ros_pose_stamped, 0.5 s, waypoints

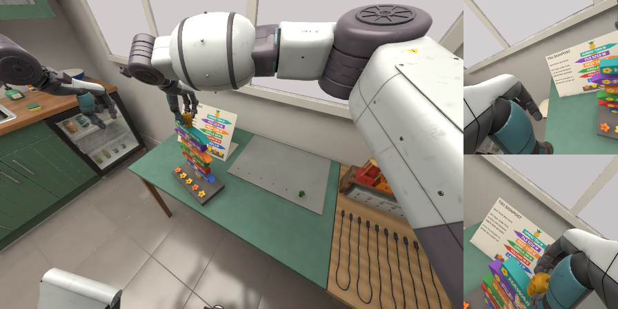R 615 311 419, -1 2 -100, 99 -16 -2, 34, tips 20 31 153, 33 84 155, 9 86 154. L 509 568 438, 0 0 -100, -98 -18 0, 26, tips 22 -26 153, 22 -90 155, 9 -55 93. Base. Head 12 46. Camera 131 17 752, 68 15 -71, 22 -98 0
right_pose: {position: {x: 0.6155, y: 0.3112, z: 0.4194}, orientation: {x: -0.760, y: -0.650, z: -0.001, w: 0.013}}
right_gripper: {position: 0.0340}
right_thumb: {thumb_x: 0.0198, thumb_y: 0.0307, thumb_z: 0.1530}
right_index: {index_x: 0.0334, index_y: 0.0839, index_z: 0.1547}
right_middle: {middle_x: 0.0089, middle_y: 0.0863, middle_z: 0.1543}
left_pose: {position: {x: 0.5094, y: 0.5681, z: 0.4385}, orientation: {x: 0.768, y: -0.641, z: -0.001, w: 0.001}}
left_gripper: {position: 0.0259}
left_thumb: {thumb_x: 0.0215, thumb_y: -0.0262, thumb_z: 0.1529}
left_index: {index_x: 0.0222, index_y: -0.0904, index_z: 0.1549}
left_middle: {middle_x: 0.0086, middle_y: -0.0545, middle_z: 0.0926}
base: {forward: 0.0000, left: 0.0000, turn_left: 0.000}
head: {pan: 0.218, tilt: 0.795}

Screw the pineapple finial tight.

right_pose: {position: {x: 0.6160, y: 0.3143, z: 0.4204}, orientation: {x: -0.876, y: -0.482, z: -0.001, w: 0.002}}
right_gripper: {position: 0.0191}
right_thumb: {thumb_x: 0.0237, thumb_y: 0.0418, thumb_z: 0.1509}
right_index: {index_x: 0.0328, index_y: 0.0797, index_z: 0.1537}
right_middle: {middle_x: 0.0088, middle_y: 0.0810, middle_z: 0.1532}
left_pose: {position: {x: 0.5102, y: 0.5683, z: 0.4381}, orientation: {x: 0.768, y: -0.641, z: 0.000, w: 0.002}}
left_gripper: {position: 0.0257}
left_thumb: {thumb_x: 0.0220, thumb_y: -0.0261, thumb_z: 0.1530}
left_index: {index_x: 0.0223, index_y: -0.0905, index_z: 0.1545}
left_middle: {middle_x: 0.0086, middle_y: -0.0547, middle_z: 0.0927}
base: {forward: 0.0001, left: 0.0000, turn_left: 0.000}
head: {pan: 0.217, tilt: 0.795}
